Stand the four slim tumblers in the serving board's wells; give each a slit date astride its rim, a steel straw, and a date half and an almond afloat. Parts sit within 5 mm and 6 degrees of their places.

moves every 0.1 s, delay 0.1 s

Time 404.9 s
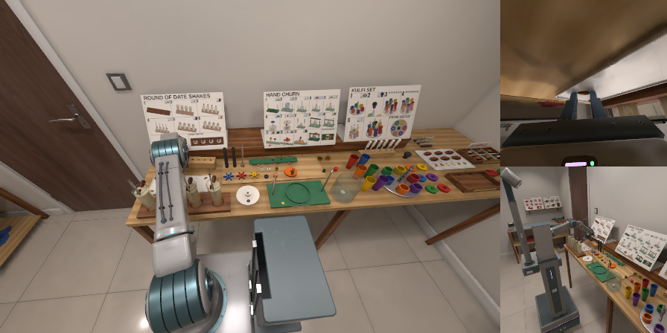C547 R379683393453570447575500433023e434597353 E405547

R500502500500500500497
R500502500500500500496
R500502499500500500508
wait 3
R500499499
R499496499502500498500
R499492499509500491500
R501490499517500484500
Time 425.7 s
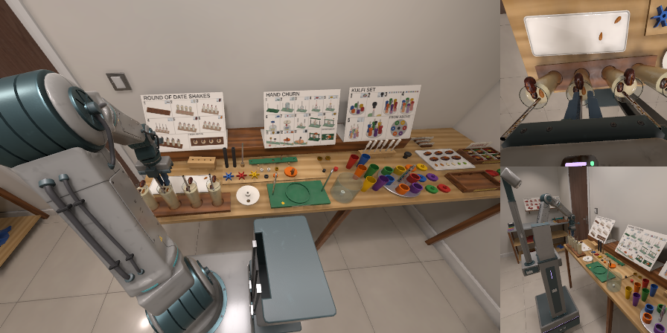C547 R412642359500600497600500509014e438531295 E405547

hold
hold
hold
hold
hold
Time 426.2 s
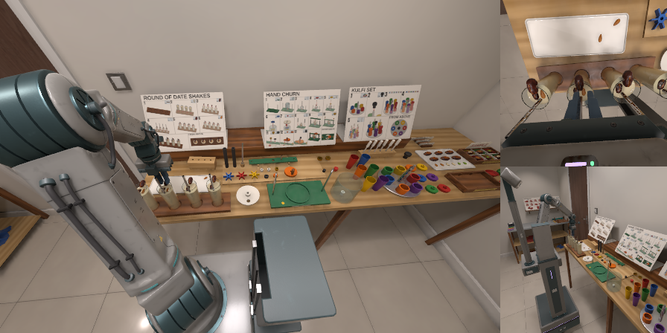C547 R412641359500600497600500508014e438531295 E405547

hold
hold
hold
hold
hold
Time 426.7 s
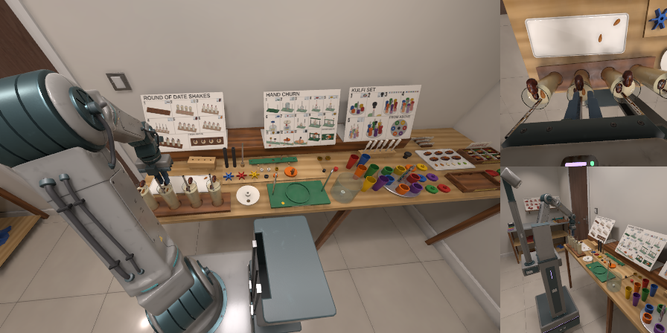C547 R412641359500600497600500508014e438531295 E405547

hold
hold
hold
hold
hold
